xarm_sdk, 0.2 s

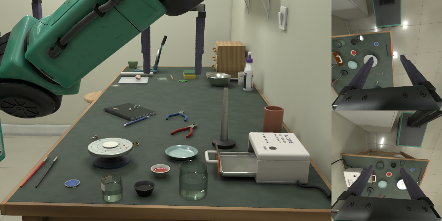R 269 -378 306, 0 1 -100, 1 100 1, 80. L 388 -46 330, 0 0 -100, 0 100 0, 80. Camera -402 -406 427, 96 6 -29, 6 -100 -1
right.set_servo_cartesian([268.5, -378.2, 306.4, 179.3, 0.0, 179.2])
right.set_gripper_position(850)
left.set_servo_cartesian([388.0, -45.9, 330.2, 180.0, 0.0, -179.9])
left.set_gripper_position(850)

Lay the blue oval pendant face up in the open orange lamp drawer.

right.set_servo_cartesian([281.5, -382.7, 281.3, 177.4, 0.3, 176.4])
left.set_servo_cartesian([388.2, -46.3, 330.1, 180.0, 0.0, -179.9])
